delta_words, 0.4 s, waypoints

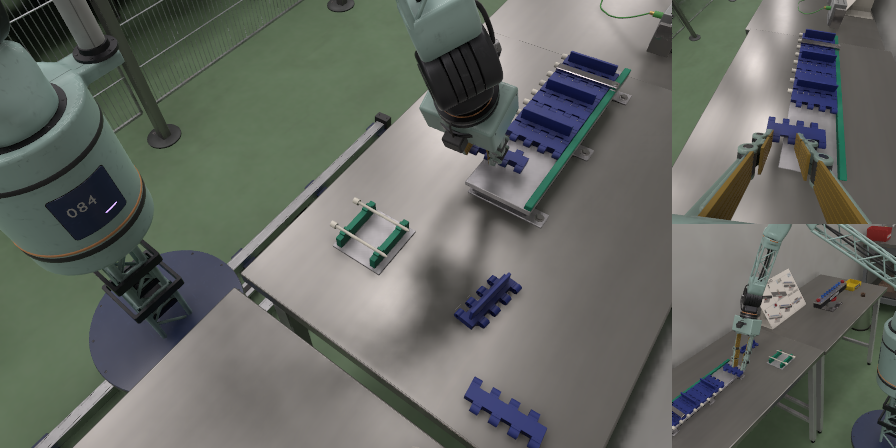R 216 677 664, 28 86 42, 81 2 -58, 43. Camera 779, -7 80 60, 100 8 0

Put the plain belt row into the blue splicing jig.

R right 41 down 14 away 2 cw 4 tipright 1 close 9
